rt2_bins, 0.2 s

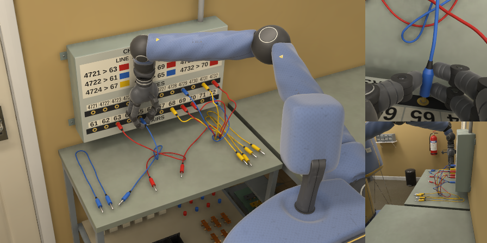R 952 -37 134, 5 0 -100, -6 100 -1, 9, tips 0 -15 176, 15 17 177, -15 15 177. Base. Camera -484 616 1312, 69 -40 -60, -48 -88 3

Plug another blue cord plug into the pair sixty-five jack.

0 127 128 128 129 125 128 255 128 122 131 128 133 130 128 133 130 128 128 128
